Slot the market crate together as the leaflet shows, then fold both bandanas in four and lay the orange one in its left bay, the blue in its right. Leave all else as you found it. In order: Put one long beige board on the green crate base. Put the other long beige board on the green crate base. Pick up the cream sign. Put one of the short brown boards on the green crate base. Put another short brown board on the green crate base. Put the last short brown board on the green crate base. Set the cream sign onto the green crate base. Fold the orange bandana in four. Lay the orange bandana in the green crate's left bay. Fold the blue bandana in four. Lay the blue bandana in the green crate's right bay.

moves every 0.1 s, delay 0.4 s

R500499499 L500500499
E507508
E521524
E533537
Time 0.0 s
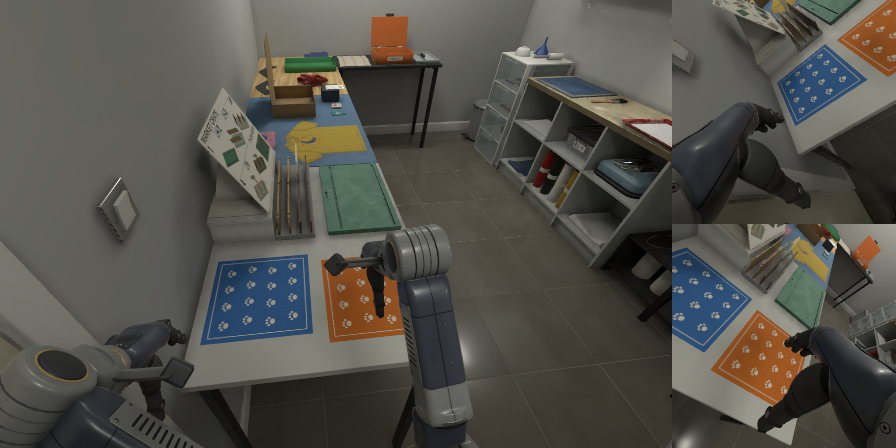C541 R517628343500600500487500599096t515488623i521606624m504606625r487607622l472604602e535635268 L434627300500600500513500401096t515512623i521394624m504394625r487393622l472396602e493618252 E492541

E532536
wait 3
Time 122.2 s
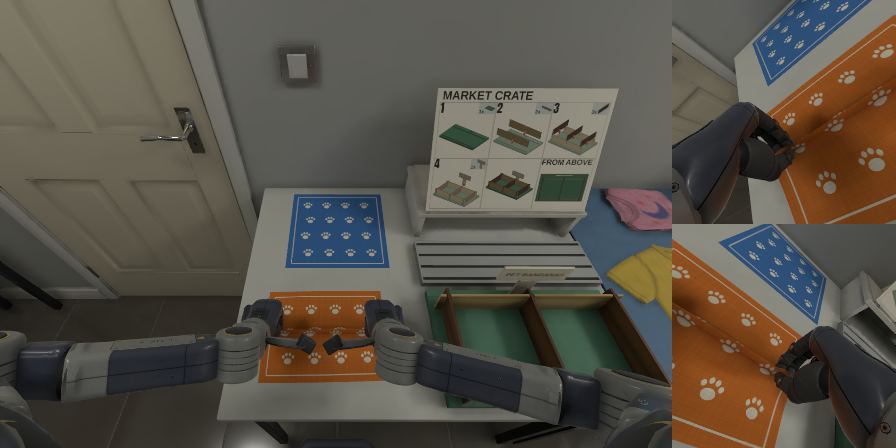C550 R519676313500600501501499600000t516545622i521557626m504555624r487551621l472553609e594617262 L466676313501600501499501400000t516457622i520443626m504446624r488450622l472448609e392602270 E500550

hold
hold
hold
hold
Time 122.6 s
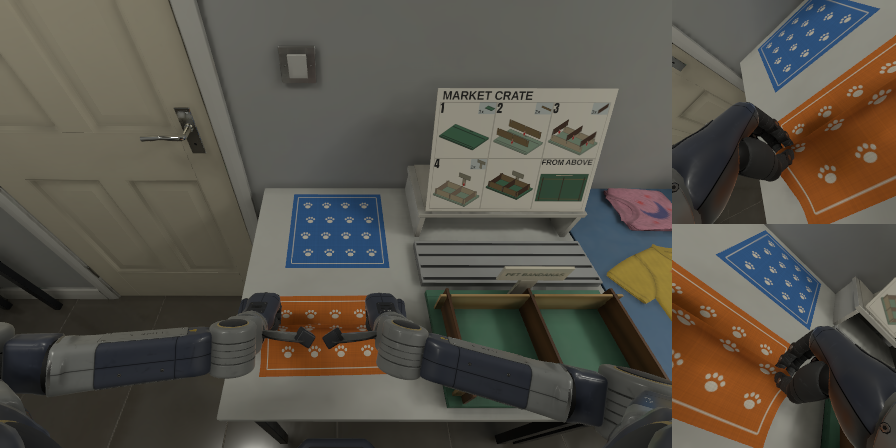C550 R519670313500600501501499600000t516545622i521557626m504555624r487551621l472553609e595617262 L466670313500600501499501400000t516457622i520443626m504446624r488450622l472448609e390598271 E500550

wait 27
R500494500499500500500 L500495500499500501500
R500488500497500500500 L500488500497500501500
R500478501495500500500e499496509 L501477501495500500500
R501470502494500500500e498494513 L501469502494500500500
R500467504492500500500 L501467503492500500500
R500470507491500500500 L501471506491500500500m501504498e500481515
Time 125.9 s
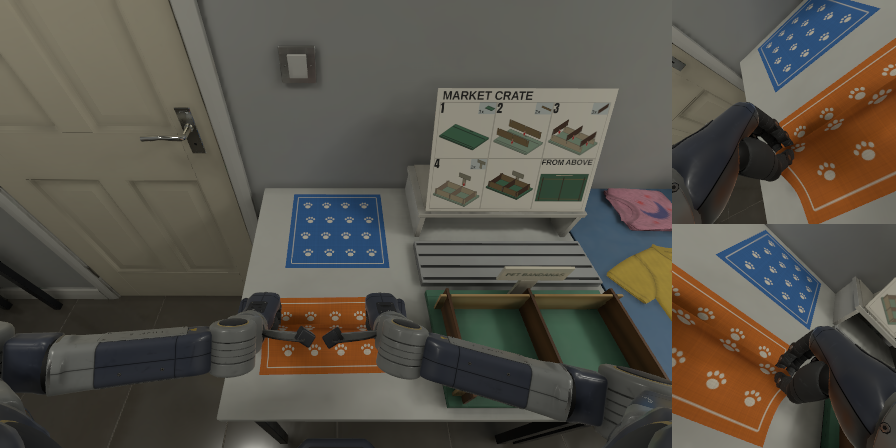C550 R519670313500600500501500600000t516545622i521557626m504555624r487551621l472553609e595617263 L465670313500600500499500400000t516457622i520443626m504446624r488450622l472448609e390598271 E500550

R500484515490500499500 L501484515490500500500e504483518
R500498524488500499500 L501498524488500500500
R500510530487500500500 L501510530487500500500
R500519532489500501500 L501518532488500500500
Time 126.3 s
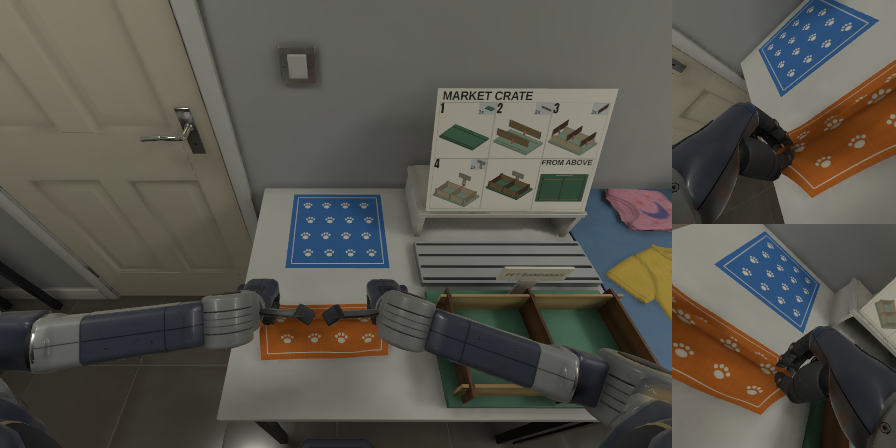C550 R519658314500600491501509600000t516545622i521557626m504555624r487551621l472553609e594615267 L466658314500600491499491400000t516457622i520443626m503446624r488450622l472448609e389592275 E500550

R500524530490500501500e488493518 L500523531490500499500
R501526528491500500500e487492518 L500525528492500500500
R501526527493500500500 L500526527493500500500
R501527527493500500500 L500527527492500500500
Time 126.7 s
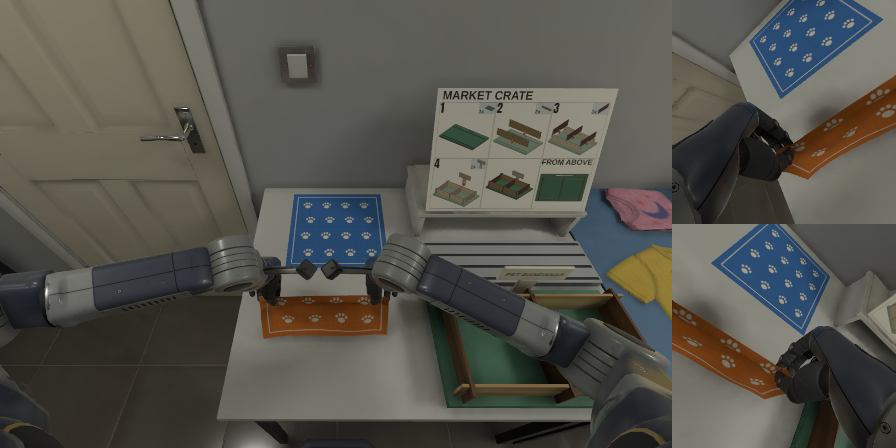C550 R519656323500596473501527596000t516545622i521557626m504555624r487551621l472553609e589612276 L466656323499596474499474404000t516457622i520443626m504446624r488450622l472448609e393587283 E500550

R501526526493500500500 L500526526492500500500
R500524525493500500500 L500524524493500500500e528506516
R500518521495500500500 L500518520495499500500
R501513516496501500500 L500512516497499500500
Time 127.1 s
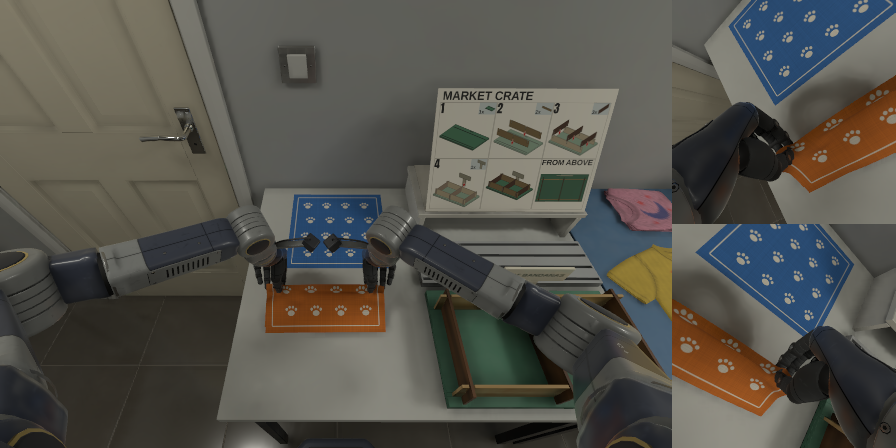C550 R519665334500592460501540592000t516545622i521557626m504555624r487551621l472553609e583610284 L466665334499592461499461408000t516457622i520443626m504446624r488450622l472448609e401590290 E500550

R501507510498501500500 L500507510498500500500
R500503505499500500500 L499503505
L500500502500500500500
hold
